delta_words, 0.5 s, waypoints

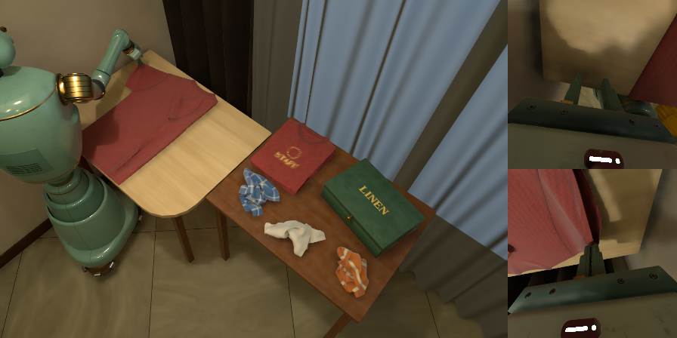R -571 1508 1612, 20 95 22, -75 1 66, 2. L -927 1573 1272, 0 100 0, 77 0 -64, 34. Base. Camera 1615, 1 84 54, 100 -2 0

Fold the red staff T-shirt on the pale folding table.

R right 0 close 1 L right 0 B464470499
